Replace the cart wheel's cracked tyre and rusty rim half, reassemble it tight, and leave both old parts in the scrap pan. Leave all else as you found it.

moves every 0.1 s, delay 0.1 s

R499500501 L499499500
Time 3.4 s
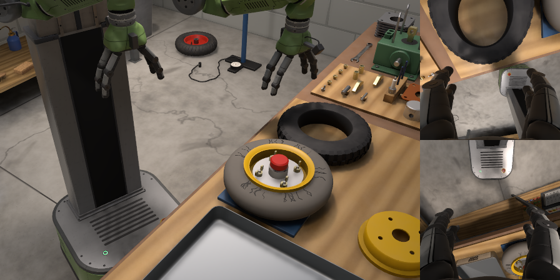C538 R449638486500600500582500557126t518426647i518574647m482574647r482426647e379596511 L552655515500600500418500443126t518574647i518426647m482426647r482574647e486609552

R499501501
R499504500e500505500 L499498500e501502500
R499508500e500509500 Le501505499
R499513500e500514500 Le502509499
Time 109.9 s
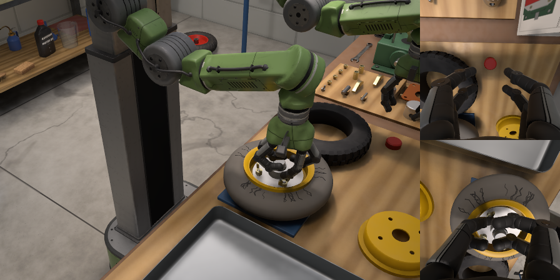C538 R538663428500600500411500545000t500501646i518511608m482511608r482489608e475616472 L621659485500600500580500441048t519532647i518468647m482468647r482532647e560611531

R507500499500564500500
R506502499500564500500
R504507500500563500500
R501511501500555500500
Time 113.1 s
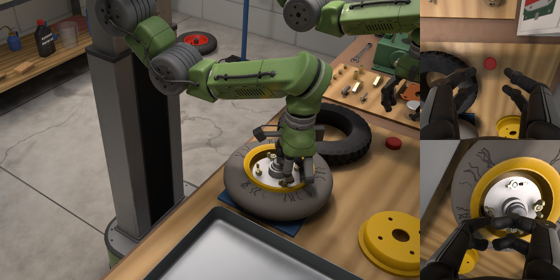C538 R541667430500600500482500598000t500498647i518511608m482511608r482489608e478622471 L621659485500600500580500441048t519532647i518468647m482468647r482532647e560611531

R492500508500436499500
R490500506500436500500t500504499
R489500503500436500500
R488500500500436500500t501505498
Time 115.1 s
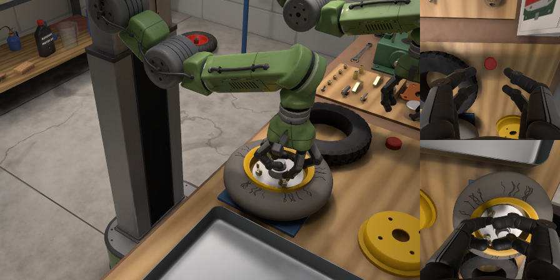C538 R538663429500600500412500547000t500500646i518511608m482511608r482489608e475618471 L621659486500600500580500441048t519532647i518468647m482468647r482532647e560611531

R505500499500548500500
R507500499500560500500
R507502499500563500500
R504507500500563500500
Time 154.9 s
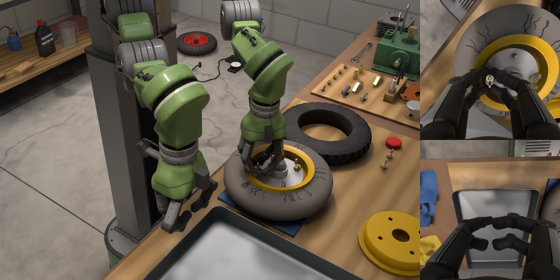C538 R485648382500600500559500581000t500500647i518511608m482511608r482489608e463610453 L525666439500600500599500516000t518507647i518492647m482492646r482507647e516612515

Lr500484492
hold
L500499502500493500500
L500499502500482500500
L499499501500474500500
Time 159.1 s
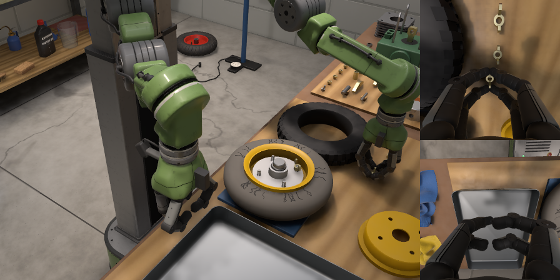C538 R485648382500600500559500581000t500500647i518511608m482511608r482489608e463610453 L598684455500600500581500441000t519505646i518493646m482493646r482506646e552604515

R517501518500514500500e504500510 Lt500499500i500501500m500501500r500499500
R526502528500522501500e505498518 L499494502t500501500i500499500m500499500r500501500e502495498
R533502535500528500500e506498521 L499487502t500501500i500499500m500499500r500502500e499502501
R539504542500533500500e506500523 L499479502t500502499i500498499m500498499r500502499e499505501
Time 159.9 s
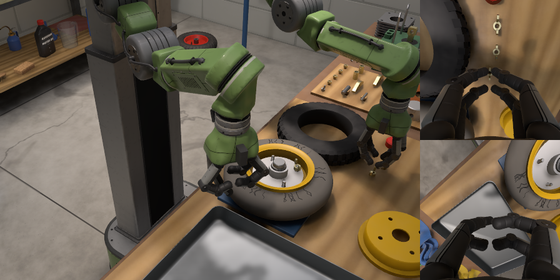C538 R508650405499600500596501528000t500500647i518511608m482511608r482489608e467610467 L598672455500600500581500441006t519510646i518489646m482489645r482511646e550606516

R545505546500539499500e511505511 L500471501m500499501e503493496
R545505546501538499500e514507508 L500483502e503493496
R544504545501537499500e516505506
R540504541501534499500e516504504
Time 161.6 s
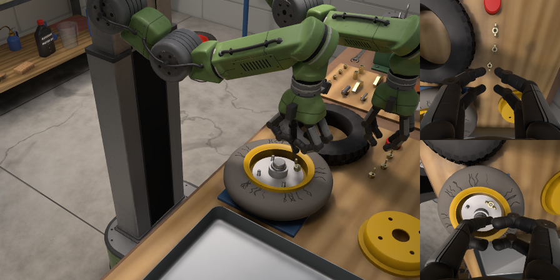C538 R544655440500600500573501431000t500500647i518511608m482511608r482489608e479615474 L598660455500600500581500441014t519515647i518485646m482485647r482515647e551605516

R499514501
R500515501
R500517501
R499516500
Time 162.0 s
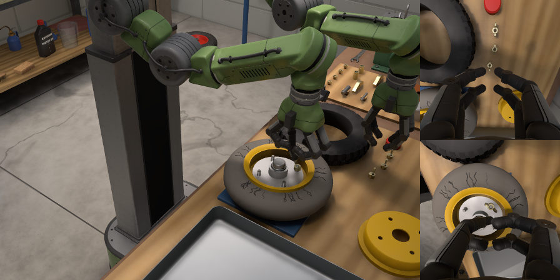C538 R544661440499600501573501431000t500500647i518511608m482511608r482489608e478618474 L598660455500600500581500441014t519515647i518485646m482485647r482515647e550605516

R499514501
R501509500500488499500
R505504497499466499500
R507500496499449499500
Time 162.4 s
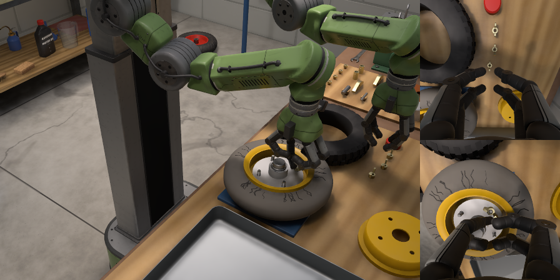C538 R544666440500600501576501435000t500500647i518511608m482511608r482489608e477621474 L598660455500600500581500441014t519515647i518485646m482485647r482515647e550605516

R508499499500443500500
R508499502500443500500
R508499504500442499500t500504499
R508500506500442499500
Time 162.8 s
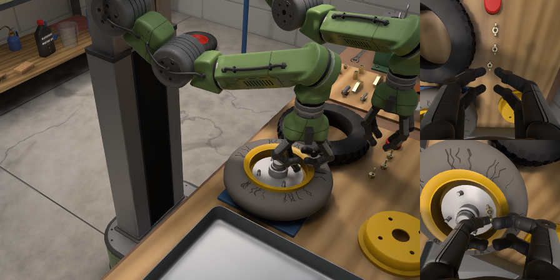C538 R547667439500600500600500505001t500494648i518511608m482511608r482489608e480618473 L598660455500600500581500441014t519515647i518485646m482485647r482515647e550604516

R507500508500442500500t501507498e504489501 Le501499498
R507500510500442500500
R506501511500442499500t501514496
R503502512501441499500t500518494
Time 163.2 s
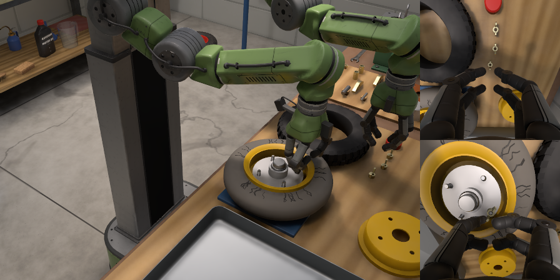C538 R549666440499600500565501576010t500485651i518511608m482511608r482489608e481614474 L598660455500600500581500441014t519515647i518485646m482485647r482515647e551604516

R500501514501442500500t500520493
R496500513500454500500t502520493
R496498508500476500500t502515494
R497498503t501507497
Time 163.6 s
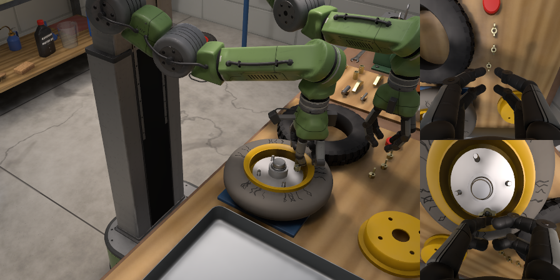C538 R550667444500600500493500600000t500502646i518511608m482511608r482489608e479612475 L599661455500600500581500441014t519515647i518485646m482485647r482515647e551605516

Rt500497502
Rt499491504
Rt499494503
Rt500494502
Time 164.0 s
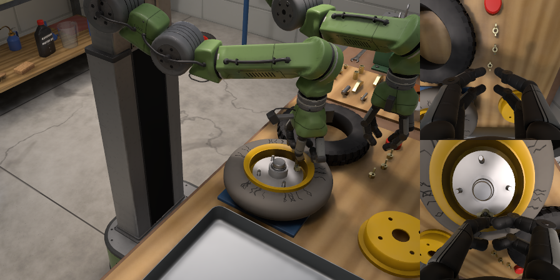C538 R549667445500600500487500599000t500506645i518511608m482511608r482489608e479612475 L598660455500600500581500441014t519515647i518485646m482485647r482515647e551605516

R499500500t500495502
Rt500497501
hold
hold
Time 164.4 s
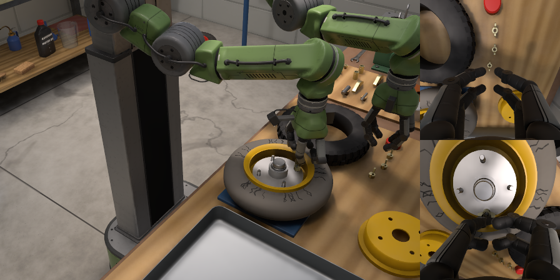C538 R549667444500600500487500599000t500500647i518511608m482511608r482489608e479612475 L598660455500600500581500441014t519515647i518485646m482485647r482515647e550605516

hold
R500499500
R500498500
R500496501
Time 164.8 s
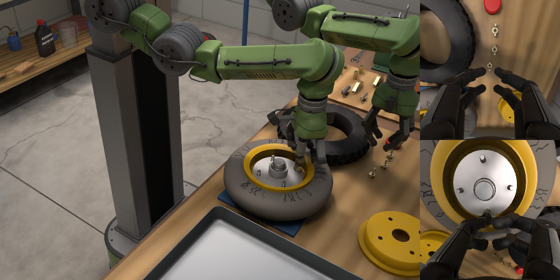C538 R550667444499600500487500599000t500500647i518511608m482511608r482489608e479612475 L598660455500600500581500441014t519515647i518485646m482485647r482515647e551605516

R500492501
R497486499500501499500
R493481494500502499500 L497499501500499500500
R481483483500506500500 L489498498500495500500
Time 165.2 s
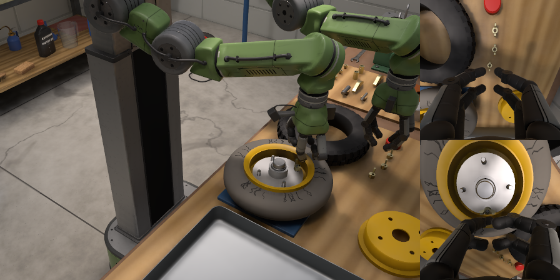C538 R549663444500600500488500599000t500500647i518511608m482511608r482489608e479611475 L598660455500600500581500441014t519515647i518485646m482485647r482515647e550605516

R469488472500510501500 L478497495500491500500
R460491463500513501500 L466495492500486500500
R456491459500514500500 L456493490500482500500
R454491457499515500500e484493493 L449492488500478500500e487505499
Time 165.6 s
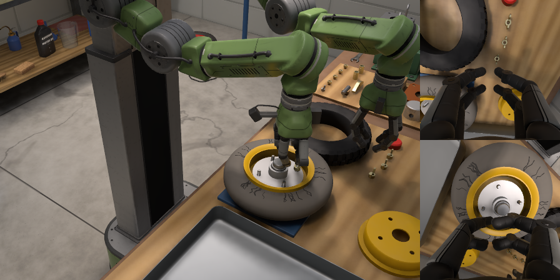C538 R537658431500600501503499600000t500500647i518511608m482511608r482489608e474610474 L588659452500600500589500454014t519515647i518485646m482485647r482515647e546607516

R454491457499515501500 L444493487500475500500
R454491457500515501500 L442493486500474500500
R454492457500515501500 L442494487500475501500
R455490457499515500500 L449492488500477501500
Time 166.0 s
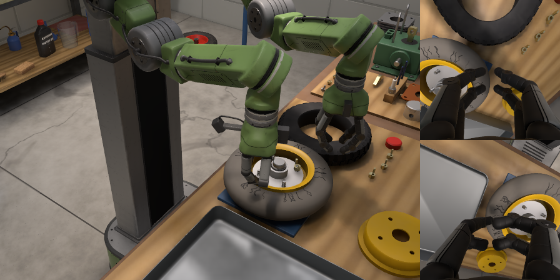C538 R517655414501600501524499597000t500500647i518511608m482511608r482489608e468607471 L566656447501600500599499487014t519515647i518485646m482485647r482515647e535610516

R455491457499515501500 L456494490500480501500
R455491457499515501500 L466495493500485500500
R456490458499515501500 L475496495500489501500
R460491463499514501500 L487498498500494501500
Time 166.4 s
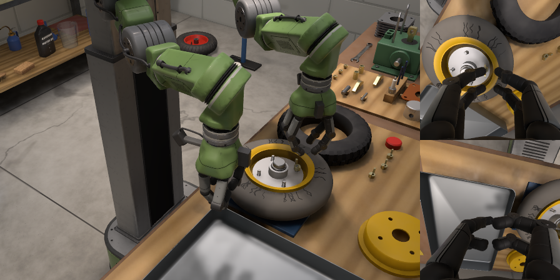C538 R499651396501600501544499590000t500500647i518511608m482511608r482489608e465605464 L549654443501600500599499512014t519515647i518485646m482485647r482515647e527610515

R466492468499512501500
R474494476499509501500
R481495483499506500500
R490497492500503500500
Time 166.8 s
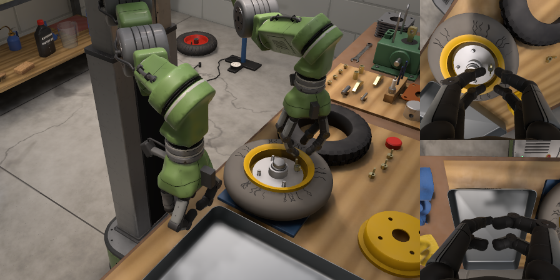C538 R486649383500600500557499582000t500500647i518511608m482511608r482489608e463603456 L547654442500600500599500516014t519515647i518485646m482485647r482515647e526610515

R496497498
hold
hold
hold
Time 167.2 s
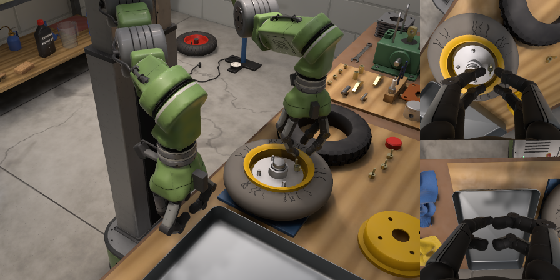C538 R484648382500600501559499581000t500500647i518511608m482511608r482489608e463602454 L547654442500600500599500515014t519515647i518485646m482485647r482515647e526610515

hold
hold
R500499502
R500498503
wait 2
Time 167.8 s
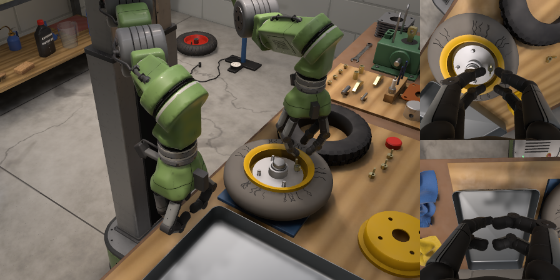C538 R484648382500600500559499581000t500500647i518511608m482511608r482489608e463602454 L547654442500600500599500515014t519515647i518485646m482485647r482515647e526610515

R500499502
hold
L500504502
L500514502500501500500
L500522502
L500522501
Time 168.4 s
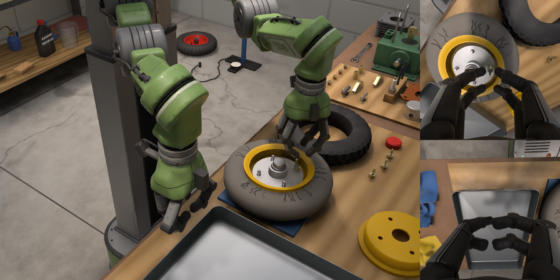C538 R484648382500600501559499581000t500500647i518511608m482511608r482489608e463602454 L547657442500600500599500515014t519515647i518485646m482485647r482515647e526611515

L500518501
L500514501
L499509502
L499504502
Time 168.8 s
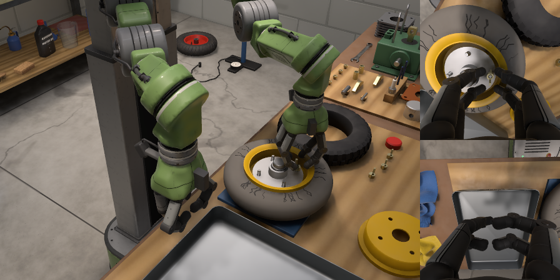C538 R484648382500600501559499581000t500500647i518511608m482511608r482489608e463602454 L547665442500600500599500514014t519515647i518485646m482485647r482515647e525613516

hold
Lt499501500
L500500501500501500500
hold
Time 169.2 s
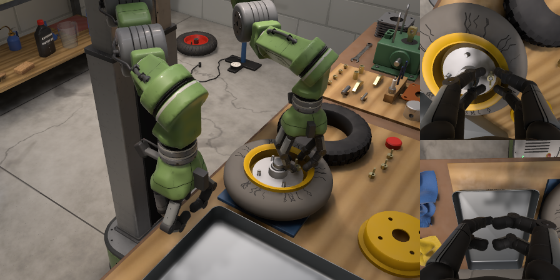C538 R484648382500600501559499581000t500500647i518511608m482511608r482489608e463602454 L547666442500600500599500514013t518514646i518485646m482485647r482515646e525613516

L500499501500500500500t500502501
Lt500496501i500504501m500505500r500496501
Li500504500r500496500
Lt500495500i500505500m500505500r500495500
Lt500494500i500506500m500506500r500494500
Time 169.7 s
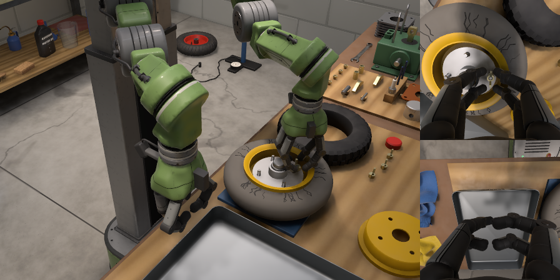C538 R484648382500600501559499581000t500500647i518511608m482511608r482489608e463602454 L547666442500600500599500514008t518512647i518487647m482488647r482512647e525613516

Lt500494500i500505500m500505500r500495500
Lt500500499i500505500m500506500r500495500
Lt500496498i500503498m500504498r500496498
Lt500492496i500509496m500510495r500490495
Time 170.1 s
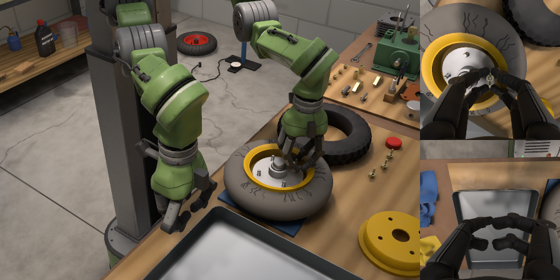C538 R484648382500600500559499581000t500500647i518511608m482511608r482489608e463602454 L547666442500600500599500514000t518508648i518492647m482492648r482508647e525613516

Lt500487495i500513493m500514492r500485492
Lt500490496i500510495m500512494r500487494
Lt500489495i500512494m500514493r500486493
Lr500485493
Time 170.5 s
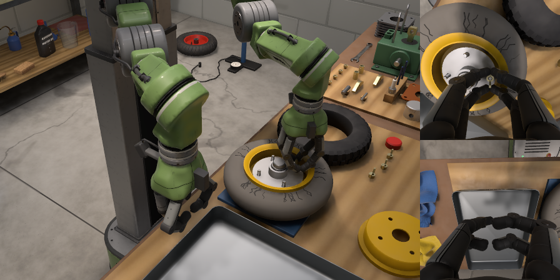C538 R484648382500600501559499581000t500500647i518511608m482511608r482489608e463602454 L547666442500600500599500514000t518507647i518494646m482493646r482507646e525613516

L499499501500494500500
L499498501500483500500t500488494i500514493m500516492r500483491
L499498501500474500500r500483492
L499498501500470500500i500513494r500485492
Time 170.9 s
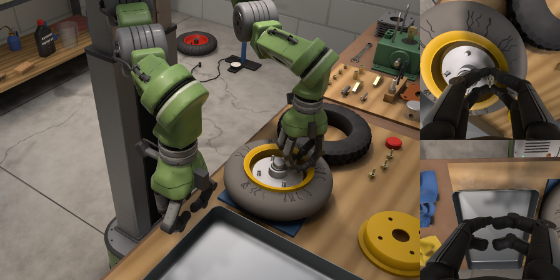C538 R484648382500600501559499581000t500500647i518511608m482511608r482489608e463602454 L547666442500600500597500524000t519507647i518494646m482493647r482506646e525613516

L500495501499476500500i500509495r500487493
L501493501499487499500i500510495r500486493
L501490501
L501491503
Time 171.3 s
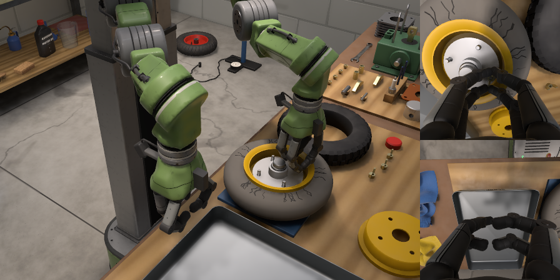C538 R484648382500600501559499581000t500500647i518511608m482511608r482489608e462602454 L547665442500600500585500552000t520506646i518497644m482493646r482501644e525612516

L501488502t499490495i500510495m500514493r500492496
L500485502t499491496i500508496m500513494r500493497
L499486501t500490496i500510496m500515493r500491496
L499492501t500489495i500512495m500516492r500489495
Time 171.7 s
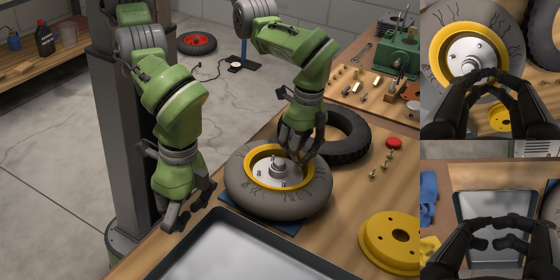C538 R484648382500600501559499581000t500500647i518511608m482511608r482489608e463602454 L547660442500600500585500553000t519507646i518496645m482492647r482503644e525611516

Lt500488494i500513494m500517491r500488494
Lm500518491
hold
Lt499490495i500511494m500515492r500490495
Lt499498497i500502498m500506496r500499498
Lt500507499i500492501m500495499r500510501
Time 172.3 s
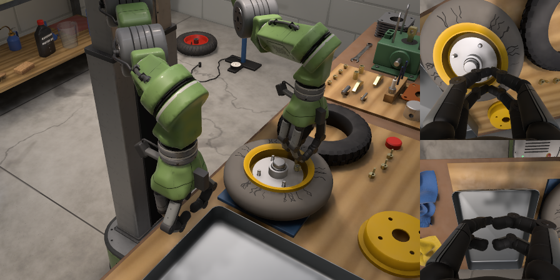C538 R484648382500600501559499581000t500500647i518511608m482511608r482489608e463602454 L547659442500600500585500553000t519506647i518496645m482492647r482503644e525610516

Lt500510500i500488502m500491500r500513502
hold
Lm500494501
L500502502500508500500t500501501i500498501
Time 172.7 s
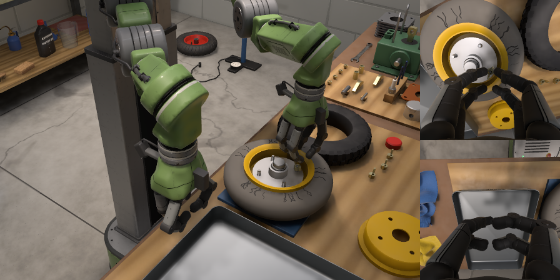C538 R484648382500600501559499581000t500500647i518511608m482511608r482489608e463602454 L547659442500600500585500553013t519515646i518486646m482486646r482514646e525610516

L500507502500523500500
L500510502500531500500t500499500m500501500r500500501
L500511501500528500500
L499511501500518500500i500501500r500499501
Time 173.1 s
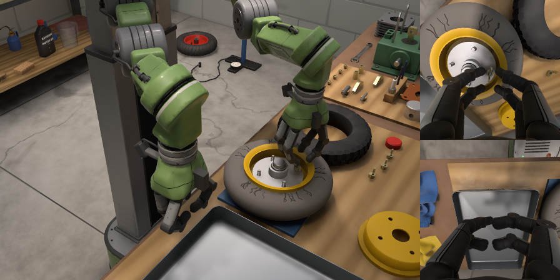C538 R484648382500600501559499581000t500500647i518511608m482511608r482489608e463602454 L547661442500600500596500530016t519516647i518484647m482484647r482516646e525611516

L499512502500508500500t500499500r500499500
L499509502
L500504502
hold
